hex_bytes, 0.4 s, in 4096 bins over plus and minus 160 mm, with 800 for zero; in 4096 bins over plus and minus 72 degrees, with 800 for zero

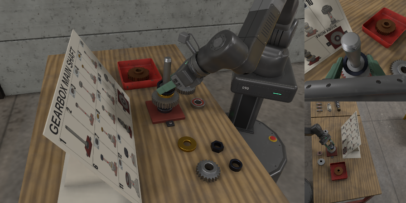R 50 429 637, -63 71 32, 45 0 89, 57. Base. Camera 537, 1 61 79, 100 -2 0

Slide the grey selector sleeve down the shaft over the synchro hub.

7D57FD82A8008008004E7800800800
